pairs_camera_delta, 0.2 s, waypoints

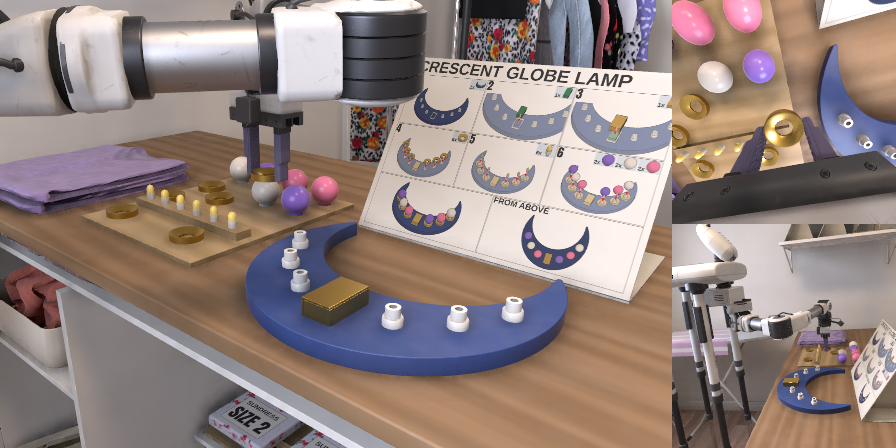R -106 -84 909, -1 94 34, 77 23 -60, 51. Base. Camera 337, 1 -94 -34

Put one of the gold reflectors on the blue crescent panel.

position x=+37 y=+4 z=-37 rotation rx=-0.2 ry=+0.0 rz=+0.0 grip=-10 | base forward=+0 left=+0 turn_left=+0.0
